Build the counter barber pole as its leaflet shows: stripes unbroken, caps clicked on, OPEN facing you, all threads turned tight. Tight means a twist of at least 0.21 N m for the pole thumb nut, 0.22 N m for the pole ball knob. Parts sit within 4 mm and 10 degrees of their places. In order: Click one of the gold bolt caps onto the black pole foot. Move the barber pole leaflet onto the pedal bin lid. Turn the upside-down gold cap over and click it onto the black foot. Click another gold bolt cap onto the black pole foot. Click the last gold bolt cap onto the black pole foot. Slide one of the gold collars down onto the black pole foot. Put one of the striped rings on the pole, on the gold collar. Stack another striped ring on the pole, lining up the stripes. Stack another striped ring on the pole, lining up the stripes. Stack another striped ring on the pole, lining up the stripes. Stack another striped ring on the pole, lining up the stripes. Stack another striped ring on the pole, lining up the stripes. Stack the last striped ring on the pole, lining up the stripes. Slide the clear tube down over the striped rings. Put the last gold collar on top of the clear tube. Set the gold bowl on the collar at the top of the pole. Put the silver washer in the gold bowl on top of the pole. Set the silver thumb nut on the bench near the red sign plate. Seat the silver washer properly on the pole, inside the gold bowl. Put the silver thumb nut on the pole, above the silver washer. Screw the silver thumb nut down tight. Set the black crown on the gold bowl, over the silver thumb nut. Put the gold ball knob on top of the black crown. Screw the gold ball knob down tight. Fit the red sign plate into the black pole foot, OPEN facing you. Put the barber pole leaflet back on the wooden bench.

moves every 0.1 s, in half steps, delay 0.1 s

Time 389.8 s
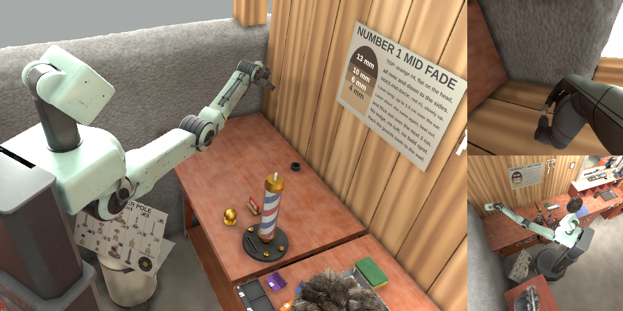C540 R551702609575558531462500593012t522533628i523576631m508553581r487550572e480683492

R500456500e500456500
R500456500e500454500
R500456500e500456500
R500458500e500458500
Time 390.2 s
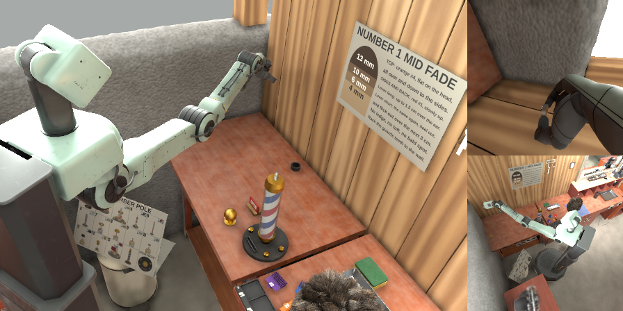C540 R551692609575558531462500593012t522533628i523576631m508553581r487550572e480673492

R500458500e500458500
R500456500e500458500
R499458499e500460500
R499460499e500460500
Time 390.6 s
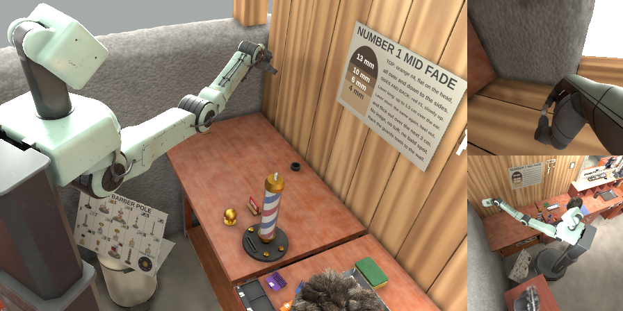C540 R551683609575558531462500593012t522533628i523576631m508553581r487550572e480664492

R500456500e500454500
R500456500e500454500
R500454500e500454500
R500456500e500456500
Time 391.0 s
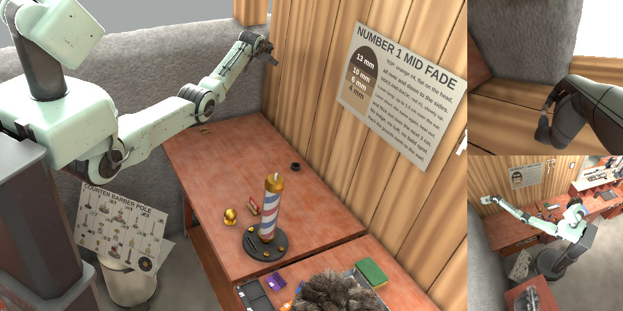C540 R551673609575559531462500593012t522533628i523576631m508553581r487550572e480654492

R500460500e500460500
R500468500e501464499
R500474500e501468499
R499480499e500478500
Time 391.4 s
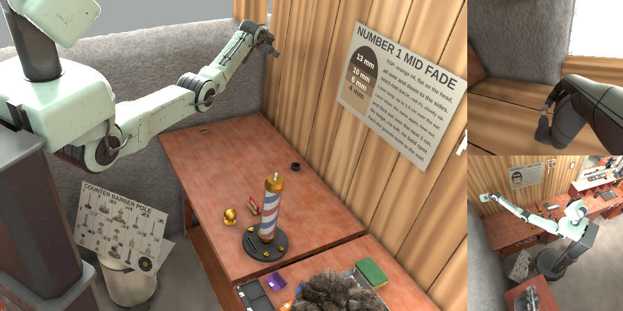C540 R551665609575558531462500593012t522533628i523576631m508553581r487550572e480646492

R499486499
R500490500
hold
hold
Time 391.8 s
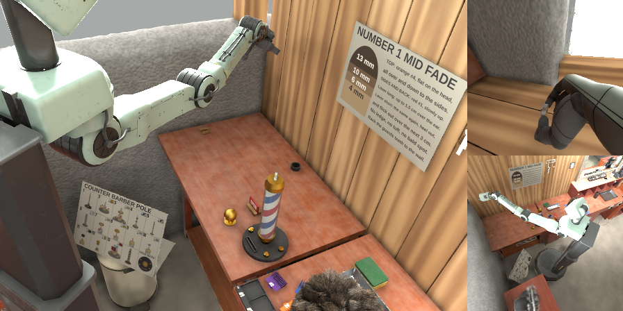C540 R551663609575558531462500593012t522533628i523576631m508553581r487550572e480645492

hold
hold
R500496500
R500488500e500486500
R500476500e500474500
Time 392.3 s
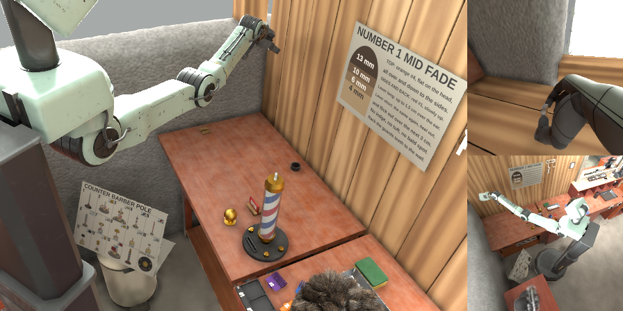C540 R551662609575558531462500593012t522533628i523576631m508553581r487550572e480644492

R499466499e500464500
R499458499e500458500
R500448500e501452501
R500448500e501452501
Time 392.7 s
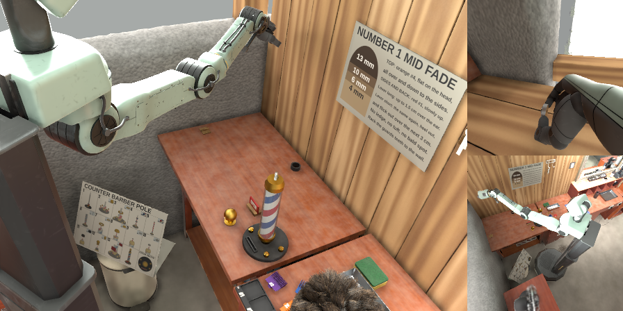C540 R551652609575558531462500593012t522533628i523576631m508553581r487550572e480634492

R500452500e501454501
R500456500e500458500
R499462499e501462499
R499462499e501460499
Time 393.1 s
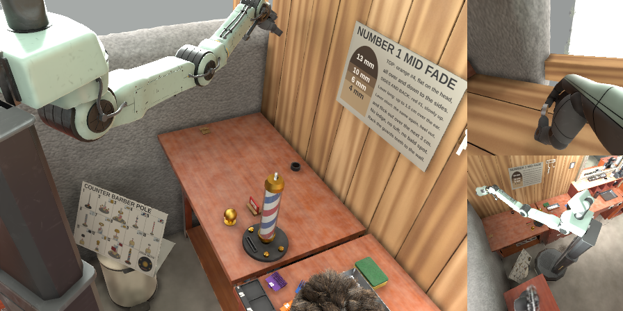C540 R551643609575558531462500593012t522533628i523576631m508553581r487550572e480625492

R500456500e500456500
R501456499e500456500
R501458499e501458499
R500460500e500458500
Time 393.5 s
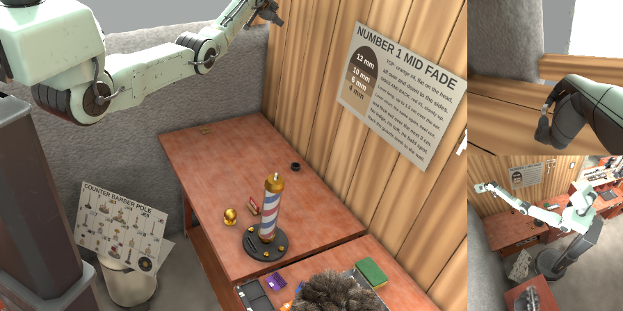C540 R551633609575558531462500593012t522533628i523576631m508553581r487550572e480615492

R500460500e500458500
R499456499e500458500
R499454499e500456500
R500454500e500454500
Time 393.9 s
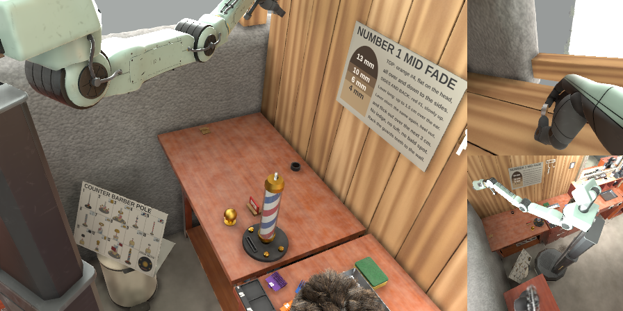C540 R551624609575559531462500593012t522533628i523576631m508553581r487550572e480606492

R500456500e500454500
R500458500e500458500
R500464500e500462500
R500474500e499468499
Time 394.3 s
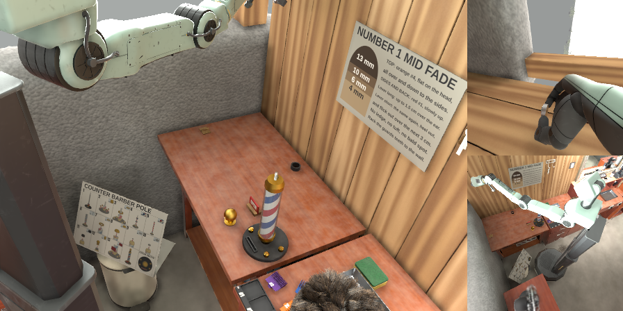C540 R551615609575558531462500593012t522533628i523576631m508553581r487550572e480597492

R499486499
hold
hold
R501496501
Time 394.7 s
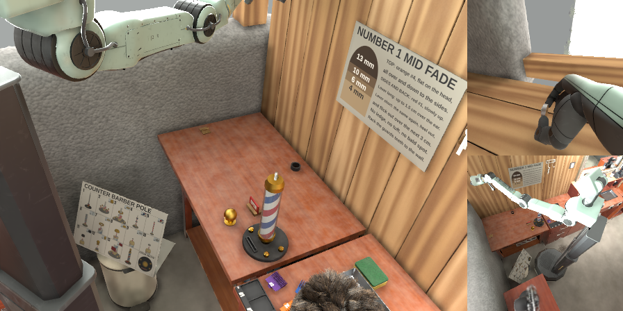C540 R551613609575559531462500593012t522533628i523576631m508553581r487550572e480595492

hold
hold
R496510493500502500500
R492528483500504500500
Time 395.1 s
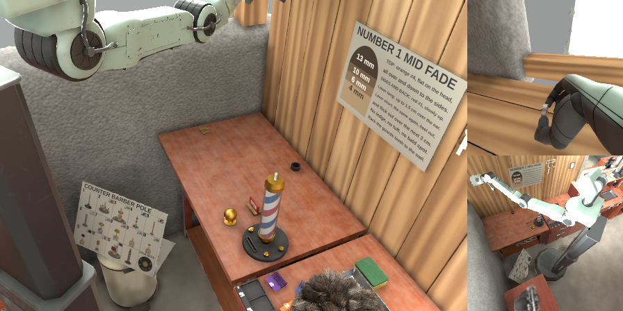C540 R551613609575558531462500593012t522533628i523576631m508553581r487550572e480595492

R488550473500508500500
R486566464500510500500
R482584454499514499500
R478596447499516499500i501496498m500500501
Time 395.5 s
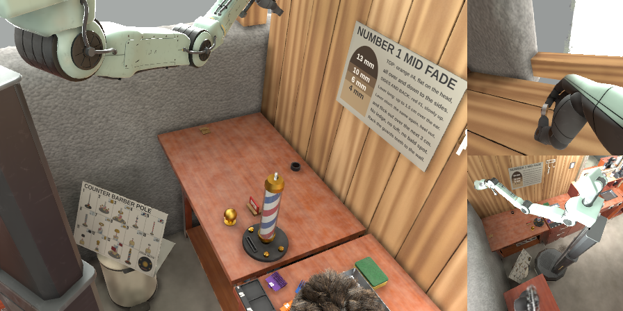C540 R548628600577558525470500595012t522533628i523576631m508553581r487550572e475617486

R474606440500518500500t500502500m500501500
R473610435500518500500i501495498m500500499r500501499
R473612433500518500500m500500498r500501498
R474610431499518499500m500500497r500501498
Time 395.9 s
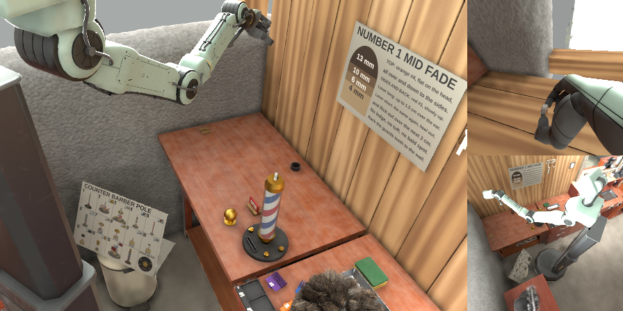C540 R542652586580559515482499598011t522533629i524575630m508553580r487551571e466640475

R473610430497516500500r500500498
R471608428497516500500
R473608427500516500500
R473606424500516500500
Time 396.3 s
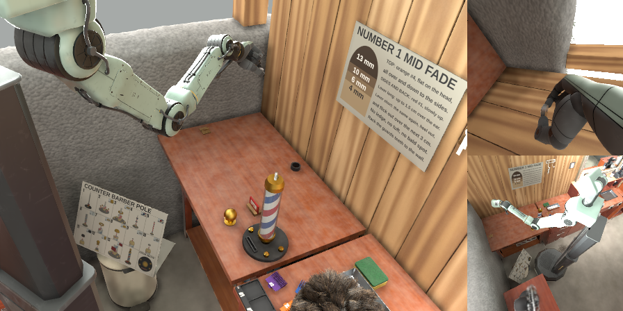C540 R536676569581559505494499600011t523534629i524575630m508553578r487551570e457656461

R472604423499514499500
R472604423499514499500
R473604424499514499500
R471604425500512500500
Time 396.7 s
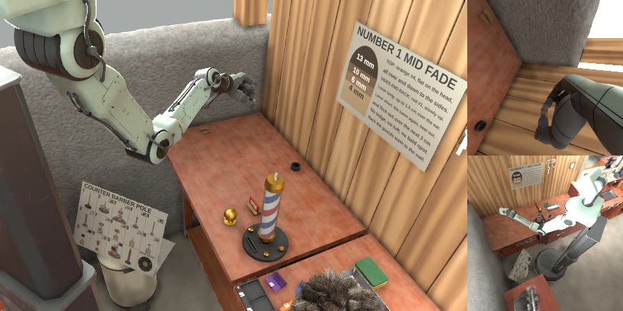C540 R531696554581559498503500600011t523534629i524575630m508553578r487551570e450664449

R472604423500510500500
R473604424499510499500
R473604424497508500500
R473606424499506501500
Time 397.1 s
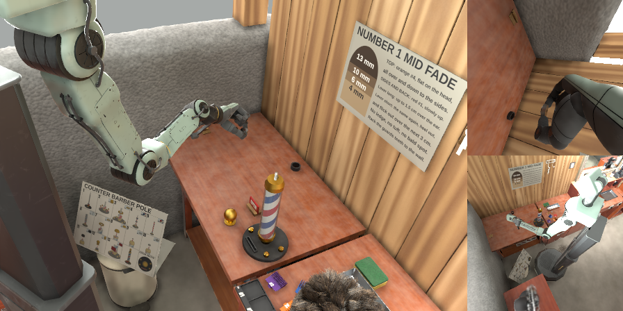C540 R525719537581559491511500599011t523534629i524575630m508553578r487551570e443671435

R474606423
R476606424
R476604427i500497499
R477598431t499502498i500496499
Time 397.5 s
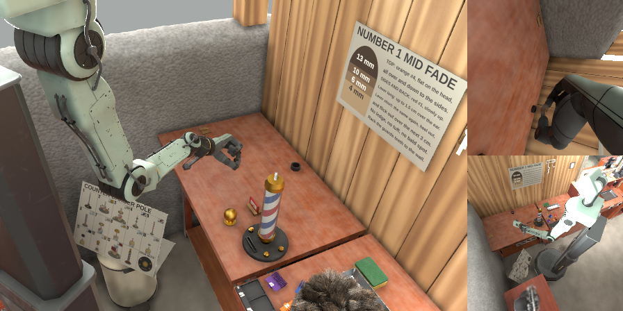C540 R519743520580559490513500599011t523534629i524575630m508553578r487551570e438675424

R481588450
R488574470
R496554487
R500536497
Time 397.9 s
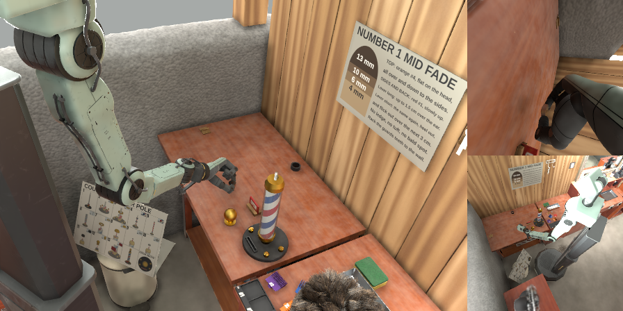C540 R516761510580559490512500599011t522534629i523576631m508553578r487550570e437675421

R500518500
hold
Rt500501499i501497498
Ri500497499m500500502r500500501
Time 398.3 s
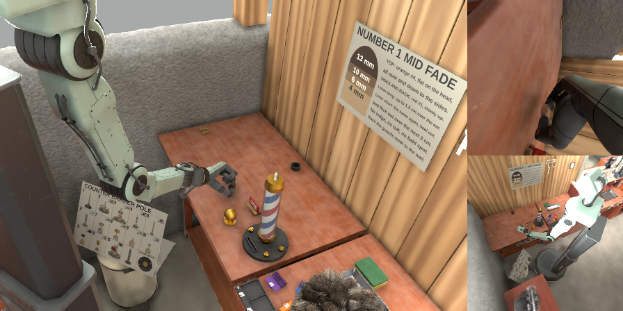C540 R516765510580559490513500599011t522534629i523576631m508553578r487550570e439675424

R500502500r500499502
R499512501m500500503r500499503
R498524504
R497526503
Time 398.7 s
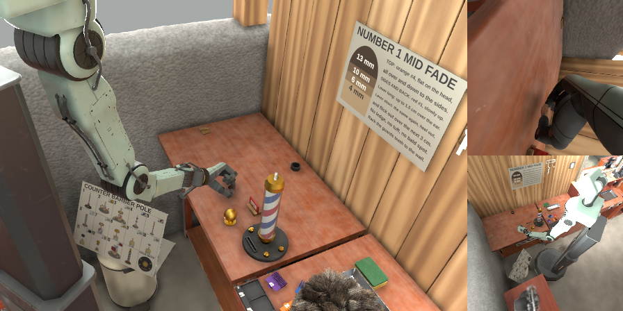C540 R515767510580559490513500599012t522534628i523576631m508553581r487550572e440674427

R499520501
R500512500
hold
hold
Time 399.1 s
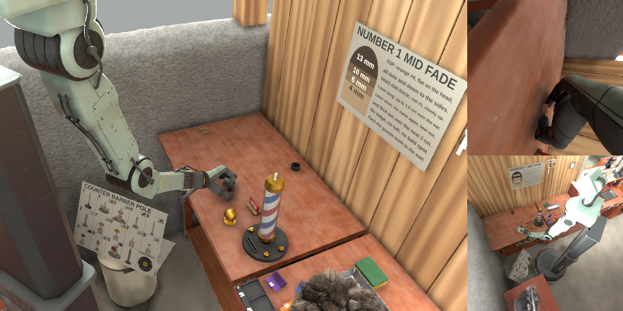C540 R515770510580559490513500599012t522534628i523576631m508553582r487550573e441673430

hold
R500500500500502500500
Rt500501500i500498499
Rt500501500i500499500
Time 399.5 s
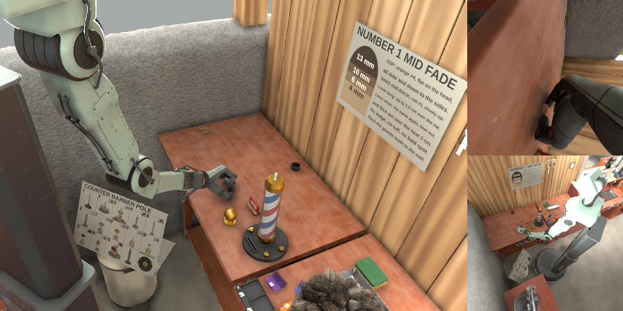C540 R515770510580559489513500599012t522534629i523576631m508553582r487550573e441673430

Rt500499500i500501500
hold
Rt500498500i500501500
Rt500498500i500501500
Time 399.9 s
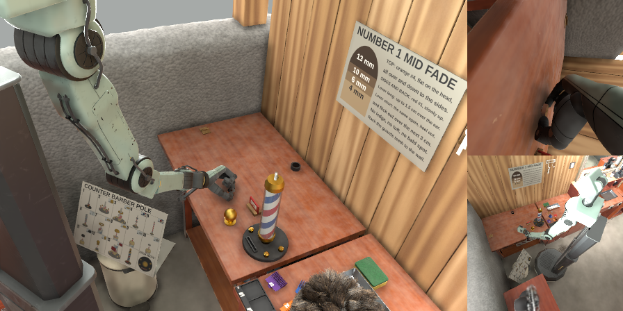C540 R515770510580559489513500599013t522533629i523578631m508553582r487550573e441673430

Rt500494501i499505499
Rt500492500i499511499m500499504r500499503
Rm500499506r500499505
Ri499505500m500500506r500499505
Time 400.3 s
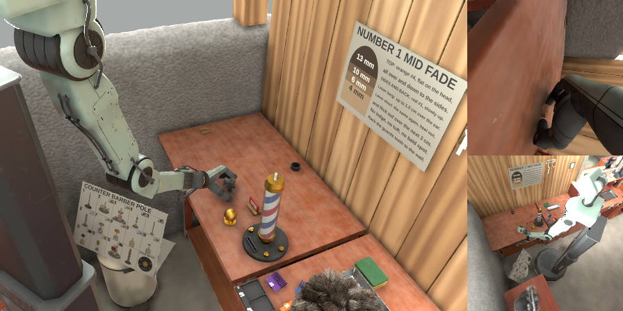C540 R515770510580559489514500599024t522525629i522586630m508552584r487549574e441673430

Rt500500499r500500504
Rt500501500i500499500m500500502
R500494500
R500478500
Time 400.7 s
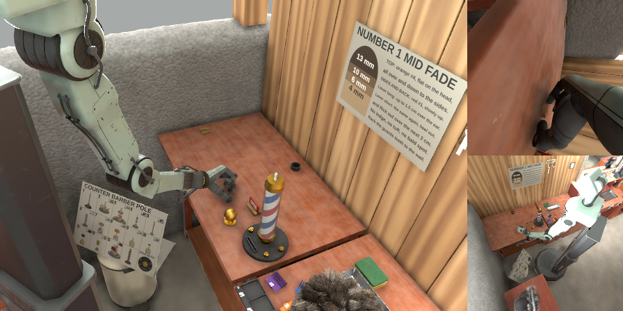C540 R515770510580559489514500599026t522525629i522588630m508552589r487549579e441673430

R500464500
R500458500501502504500
R501458499501502507500
R501460499503502509500
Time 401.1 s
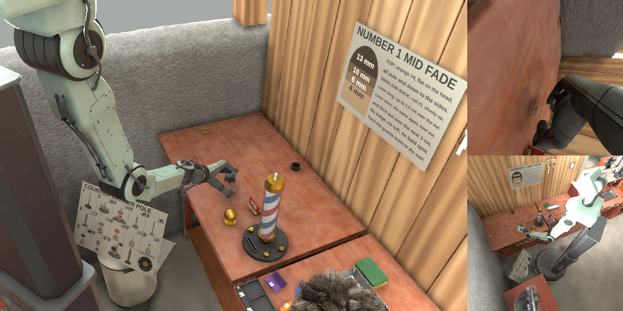C540 R515761510578561489514500599026t522525629i522587630m508552589r487549579e437675422

R501470499502504514500
R503486500502508520500
R503498500503510524500
R503502500506510527500
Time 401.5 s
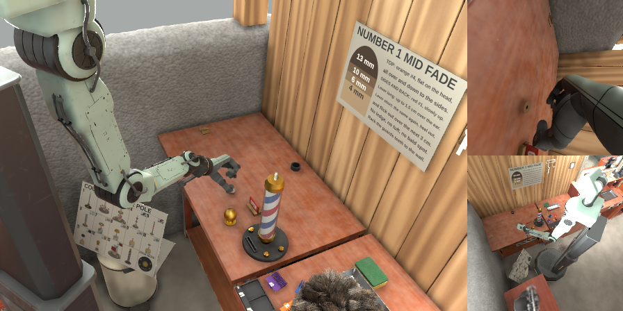C540 R515758510568572486520500598026t522525629i522587630m508552589r487549579e437676419

R504502499506510527500
R504502499507510531500
R504504499510512534500
R506506500511514536500
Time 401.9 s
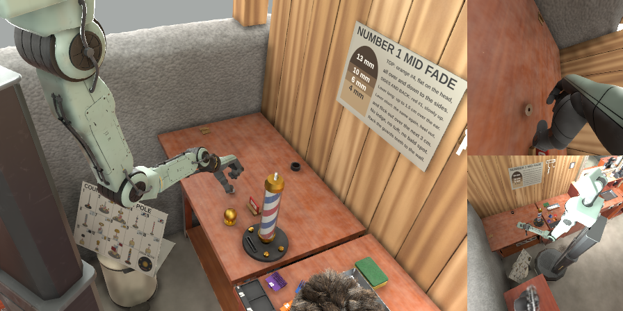C540 R515759510548587487527500596026t522525629i522587630m508552589r487549579e439675421

R507508499511514539500
R507508496514514542500
R507508496517516544500
R506510495518518543500
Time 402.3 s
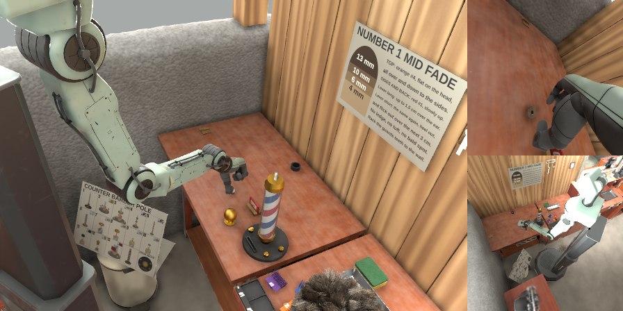C540 R515762509518598493538500592026t522525629i522587630m508552589r487549579e445674423

R506510495520516542500
R504508496516512535500
R504506499511508523500
R501504499505506512500
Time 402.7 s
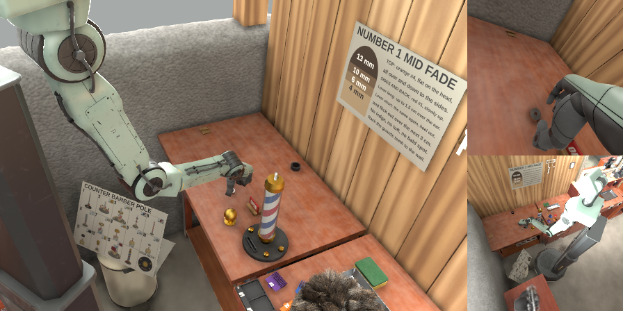C540 R515763509494600503546500589026t522525629i522587630m508552589r487549579e450673425

hold
hold
R496510504
R491522505501498499500
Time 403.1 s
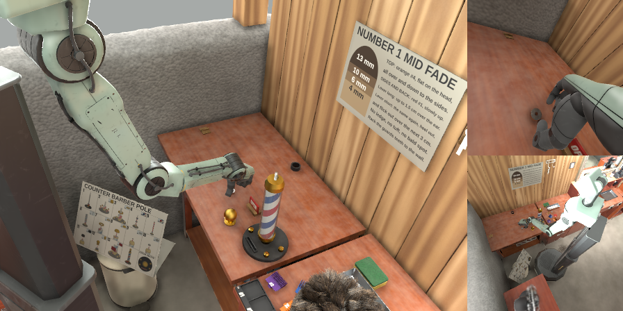C540 R515764509491599505548500588026t522525629i522587630m508552589r487549579e452672425

R490530507
R490534507
R493528504
R499516501
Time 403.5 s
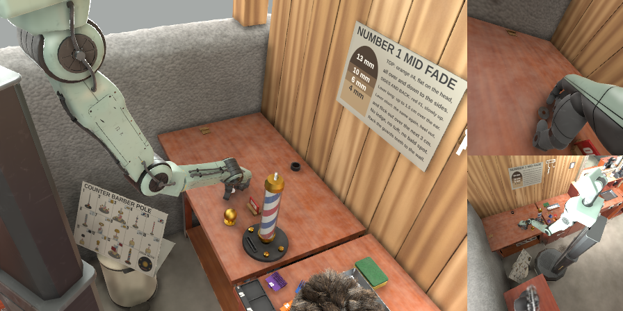C540 R513771511491599505547500588026t522525629i522587630m508552589r487549579e454671428

R500506500
hold
hold
Rt500502500i500498500
Rt501505500i501495500
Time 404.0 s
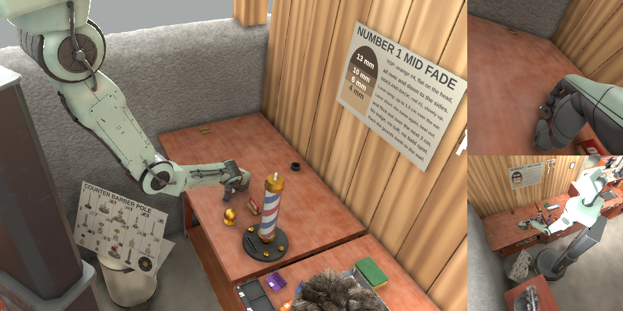C540 R513772511491599505547499588025t522525629i522587630m508552589r487549579e454671429

hold
Rt500504500i500495500
Ri500495500
Rt500502500i501495500
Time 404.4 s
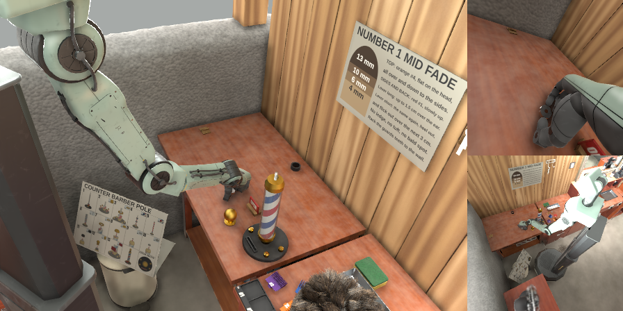C540 R513772511491599505547499588017t522530629i523581630m508552589r487549579e454671429

Rt500502500i501495500
Rt500503500i501495501
Rt500499500i499500500
Rt500501499i500498499m500500499r500500499
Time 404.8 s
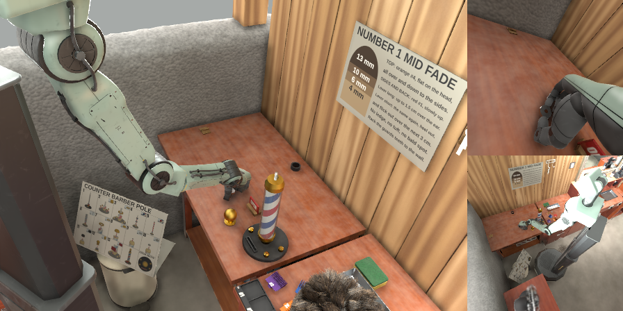C540 R513772511491599505547499588013t522532629i524576631m508552589r487549579e454671429

R500502500t500503498i500498498m500500496r500500496
Rt501504498i501496498
R500498500m500500496r500500496
R500492500t500502500i501496499m500500496r500500497
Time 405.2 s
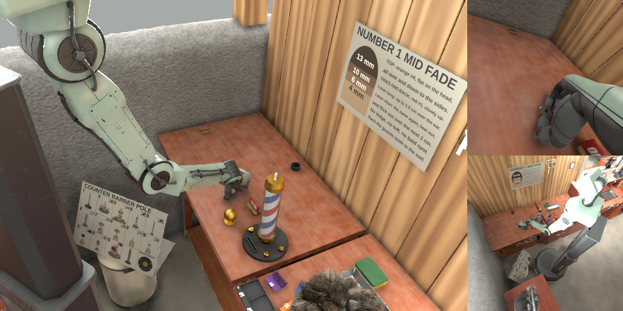C540 R513772511491599505547499588012t523533628i523577630m508552586r487549576e454671429

R500486500m500500496r500500497
R500480500m500500496r500500497
R500474500
R500472500m500501497r500501498
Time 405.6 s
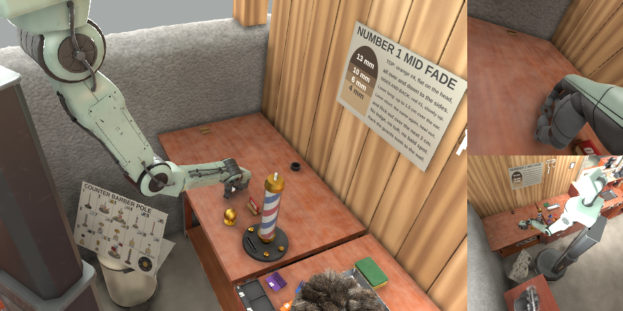C540 R513769511491599505547499588012t523534629i524577631m508552581r487549572e453672427

R500476500
hold
R500496500r499501499
hold
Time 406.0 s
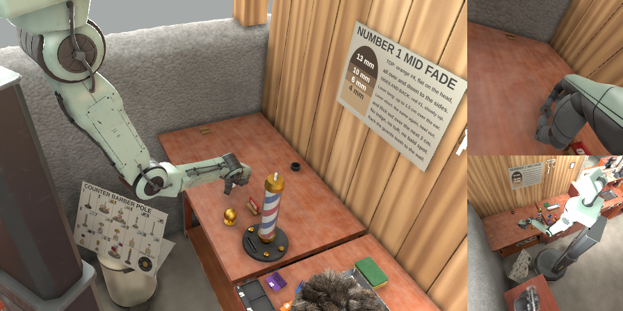C540 R513765511491599505547499588012t523534629i524577631m508553578r487550570e451673425

hold
R503488492
R506474480501498501500
R510458469
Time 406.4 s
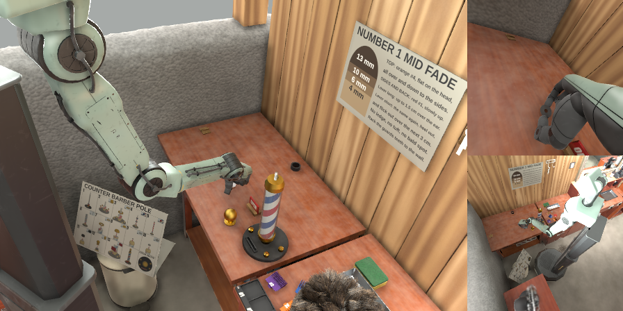C540 R514762509491599506547499588012t523534629i524577631m508553578r486550570e450673423

R514442459499498501500
R520424448
R526410440500498500500
R531402436
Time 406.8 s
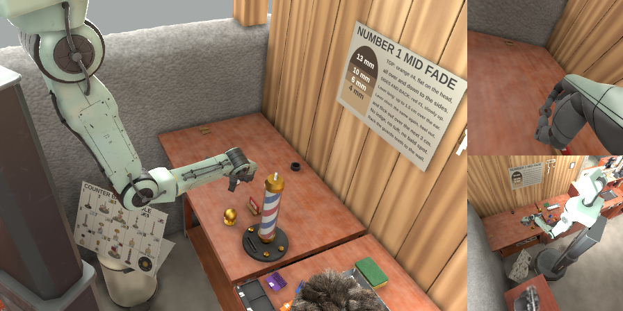C540 R518746498491599506545499589012t523534629i524577631m508553578r486550570e444675416

R533396436499498501500
R536394436
R536396439
R536396439
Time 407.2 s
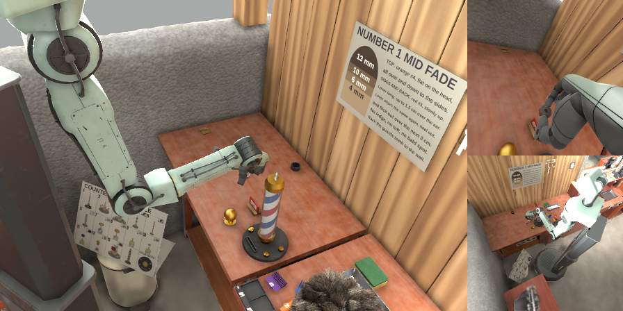C540 R524726485491599506545498589012t523534629i524577631m508553578r486550570e444676413

R537394440
R539392439
R538394438497502503500
R538394438
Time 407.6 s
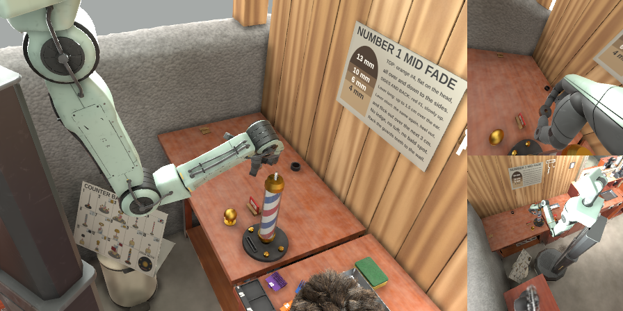C540 R533699470491599506546499589012t523534629i524577631m508553578r486550570e452674413

R538398435499502501500
R539410431499504501500
R536430431497506503500
R525480444497506503500
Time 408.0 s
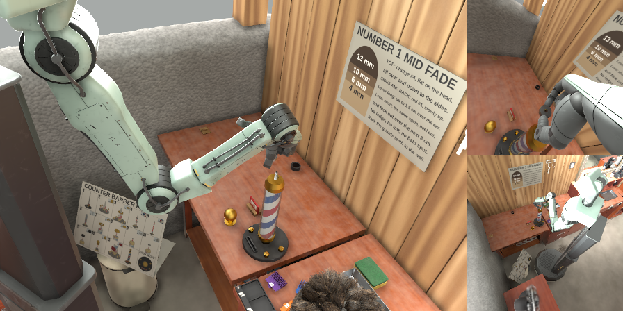C540 R541680455491599506548499588012t523534629i524577631m508553578r486550570e465670411

R514526462499504501500
R505540485
R502528496500502500500
R500514500
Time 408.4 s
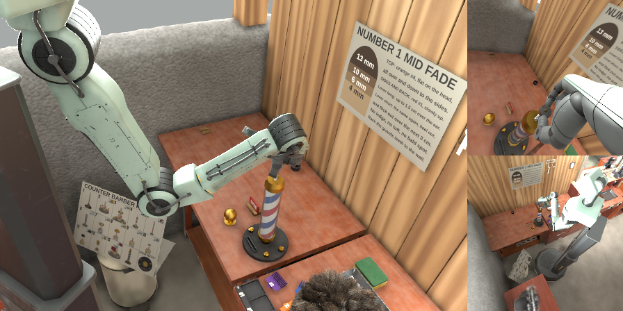C540 R543686450490599506550500587012t523534629i524577631m508553578r486550570e463671409

R500504500
hold
R500500500
hold
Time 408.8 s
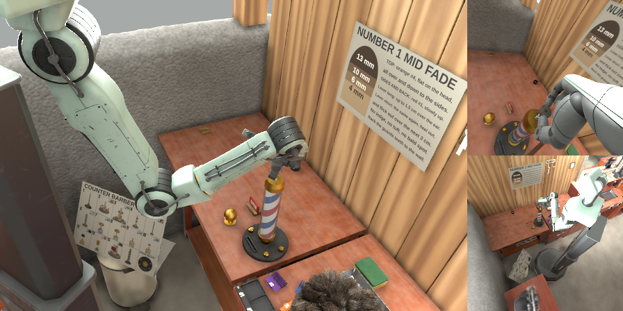C540 R543687450491599506550500586012t523534629i524577631m508553578r486550570e462671409

R497506500
R497510500499500499500
R497512500
R497510500
